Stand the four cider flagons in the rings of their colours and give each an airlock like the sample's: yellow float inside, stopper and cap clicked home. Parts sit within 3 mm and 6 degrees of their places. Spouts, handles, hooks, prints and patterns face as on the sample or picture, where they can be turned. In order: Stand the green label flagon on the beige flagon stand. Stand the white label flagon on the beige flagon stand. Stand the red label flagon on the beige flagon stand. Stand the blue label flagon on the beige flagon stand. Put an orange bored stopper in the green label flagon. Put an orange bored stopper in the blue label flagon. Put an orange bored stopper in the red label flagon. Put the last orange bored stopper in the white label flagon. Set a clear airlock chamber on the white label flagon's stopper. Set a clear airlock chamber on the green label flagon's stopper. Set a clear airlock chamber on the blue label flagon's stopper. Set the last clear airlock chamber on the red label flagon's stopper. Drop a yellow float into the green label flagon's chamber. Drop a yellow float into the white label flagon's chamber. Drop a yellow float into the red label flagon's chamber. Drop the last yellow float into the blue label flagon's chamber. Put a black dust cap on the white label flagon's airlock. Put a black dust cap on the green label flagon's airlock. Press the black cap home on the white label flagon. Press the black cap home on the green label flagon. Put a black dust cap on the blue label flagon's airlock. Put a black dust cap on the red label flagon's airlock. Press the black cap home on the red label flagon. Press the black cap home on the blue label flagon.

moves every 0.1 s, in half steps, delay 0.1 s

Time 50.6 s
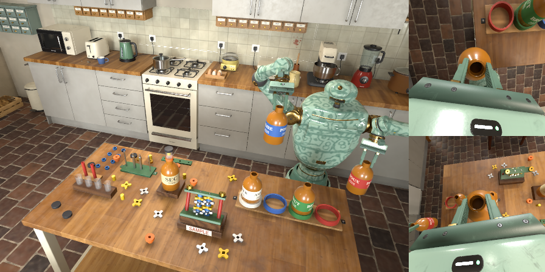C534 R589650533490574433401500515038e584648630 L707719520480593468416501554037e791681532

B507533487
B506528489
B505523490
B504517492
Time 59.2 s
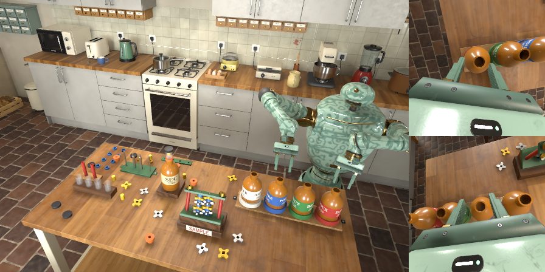C534 R596713501483573434403501526054e590665608 L663720485477592469420500560054e745681517

R500408502500502502500 L575496509
R500420500 L589498511
R500440500 L599498511e597502484
R500458500e507490497 L601500511e601508489
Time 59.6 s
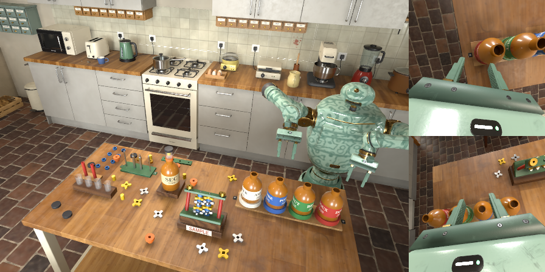C534 R596695501482573434404500526054e594659609 L680719487477592468420500560054e762679513

R500478502e503498496 L601500511
Re500502498 L597500513
L593500512500500500500
L585500511
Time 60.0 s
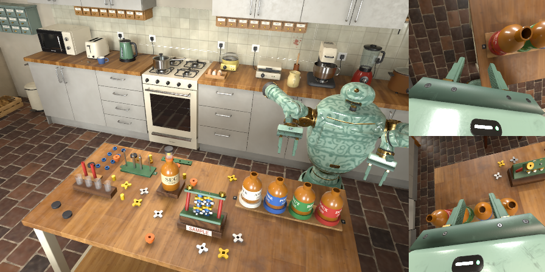C534 R596691501482573434404500526054e595658609 L700719489476592468420500560054e784681512

L566500508
L544500505
L522500503
hold
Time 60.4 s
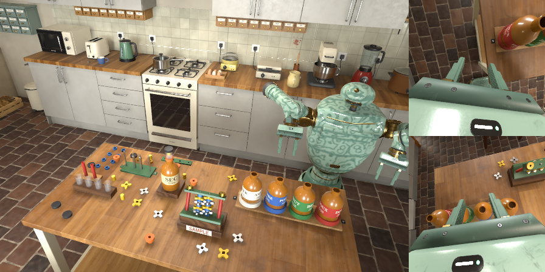C534 R596691501482573434404500526054e595658609 L715720490476592468420500560054e799682515

hold
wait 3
R500498500 L500500498
R498500500 L499502496
hold
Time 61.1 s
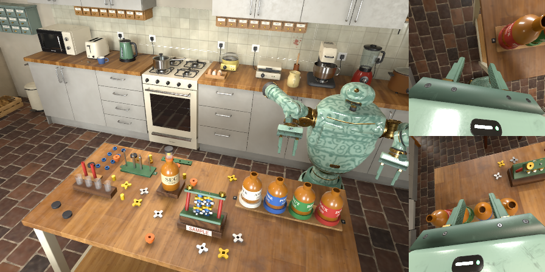C534 R596691501482573434404500527054e595658609 L715720490476592468420500560054e799682515

hold
hold
hold
B500497500
B501493500
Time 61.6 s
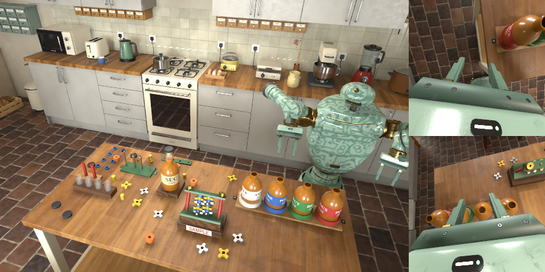C534 R596691501482573434404500527054e595658609 L715720490476592468420500560054e799683515

B501488500
B502483500
B502478500
B503474500
